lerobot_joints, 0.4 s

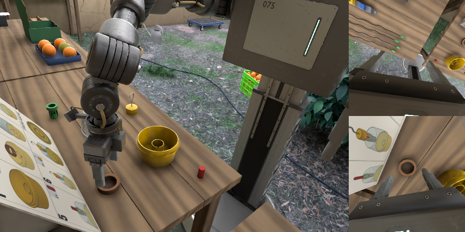R joints 96 6 -123 59 -64 21 -157, 642 -146 890, 0 0 -100, -83 -56 0, 78. L joints 134 26 -130 88 -75 39 143, 561 295 1160, 0 0 -100, 0 -100 0, 110. Torso joints 745. Base. Camera 864 226 1340, -65 -52 -56, -67 74 9
{"right_j1.pos": 95.9, "right_j2.pos": 5.5, "right_j3.pos": -122.8, "right_j4.pos": 59.1, "right_j5.pos": -64.2, "right_j6.pos": 21.2, "right_j7.pos": -157.0, "right_grip.pos": 71, "left_j1.pos": 133.7, "left_j2.pos": 26.3, "left_j3.pos": -130.0, "left_j4.pos": 87.9, "left_j5.pos": -74.5, "left_j6.pos": 38.9, "left_j7.pos": 143.1, "left_grip.pos": 100, "t1.pos": 745.1, "forward.pos": 0.0, "left.pos": 0.0, "turn_left.pos": 0.0}

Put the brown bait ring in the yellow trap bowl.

{"right_j1.pos": 94.7, "right_j2.pos": 5.4, "right_j3.pos": -123.3, "right_j4.pos": 58.5, "right_j5.pos": -63.3, "right_j6.pos": 20.4, "right_j7.pos": -157.1, "right_grip.pos": 71, "left_j1.pos": 133.7, "left_j2.pos": 26.2, "left_j3.pos": -130.0, "left_j4.pos": 87.8, "left_j5.pos": -74.6, "left_j6.pos": 38.9, "left_j7.pos": 143.0, "left_grip.pos": 100, "t1.pos": 745.1, "forward.pos": 0.0, "left.pos": 0.0, "turn_left.pos": 0.0}
